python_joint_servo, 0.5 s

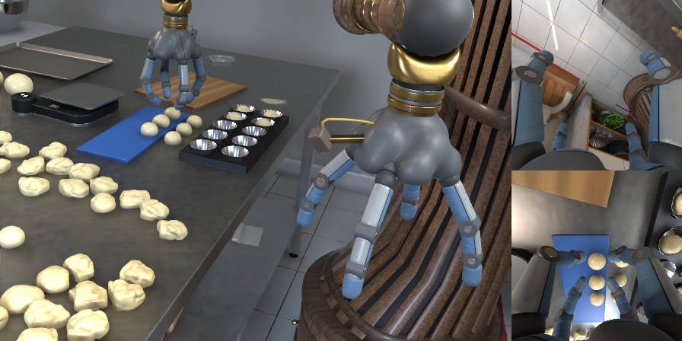R joints 41 44 -85 82 44 -88 -63, 685 -178 67, 0 -1 -100, -21 98 -1, 61, tips 0 -40 179, 40 0 179, 0 41 179, -40 0 179. L joints -1 49 79 88 -48 -97 55, 533 677 165, 0 0 -100, 71 -71 0, 195, tips 0 110 179, 110 0 179, 0 -110 179, -110 0 179. Torso joints 518. Base. Camera 888 1231 543, -27 -86 -42, -96 26 9
right.servo_j([0.721, 0.775, -1.487, 1.433, 0.764, -1.528, -1.091])
right.gripper.move(0.061)
right.move_thumb(0.000, -0.040, 0.179)
right.move_index(0.040, 0.000, 0.179)
right.move_middle(0.000, 0.041, 0.179)
right.move_ring(-0.040, 0.000, 0.179)
left.servo_j([-0.017, 0.854, 1.372, 1.527, -0.840, -1.690, 0.967])
left.gripper.move(0.195)
left.move_thumb(0.000, 0.110, 0.179)
left.move_index(0.110, 0.000, 0.179)
left.move_middle(0.000, -0.110, 0.179)
left.move_ring(-0.110, 0.000, 0.179)
torso.move(0.518)
base.move(0.000, 0.000, 0.000)

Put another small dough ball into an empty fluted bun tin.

right.servo_j([0.707, 0.757, -1.491, 1.382, 0.749, -1.486, -1.109])
right.gripper.move(0.039)
right.move_thumb(0.000, -0.028, 0.179)
right.move_index(0.028, 0.000, 0.179)
right.move_middle(0.000, 0.028, 0.179)
right.move_ring(-0.029, 0.000, 0.179)
